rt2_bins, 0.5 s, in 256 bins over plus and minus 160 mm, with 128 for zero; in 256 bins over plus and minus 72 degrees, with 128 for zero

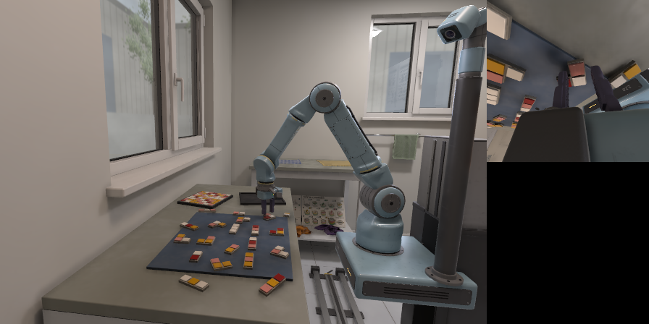R 471 -62 35, 0 0 -100, -69 -72 0, 32. Base. Camera 413 978 386, 14 -98 -15, -99 -14 1

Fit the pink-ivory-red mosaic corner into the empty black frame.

0 128 128 122 128 128 128 188 128 128 128
